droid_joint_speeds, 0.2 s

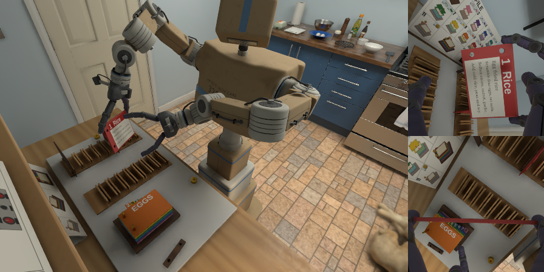R joints 134 2 -122 69 -73 31 -58, 517 -155 306, 33 -7 -94, -80 -55 -24, 126, tips 0 -84 140, 0 84 140. L joints 106 9 -104 112 -36 -55 -65, 493 -64 282, 79 -53 -30, -2 -51 86, 126, tips 0 72 146, 0 -71 147. Torso joints 550. Base. Camera 743 479 786, -55 -50 -67, -70 72 4

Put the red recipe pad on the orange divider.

[0.15, -0.03, -0.23, -0.10, 0.07, 0.45, 0.41, 0.00, 0.000, 0.000, 0.000, 0.000, 0.000, 0.000, -0.20, -0.57, 0.01, -0.31, 0.20, -0.54, 0.07, 0.00, 0.000, 0.000, 0.000, 0.000, 0.000, 0.000, -0.004, 0.000, 0.000, 0.00]
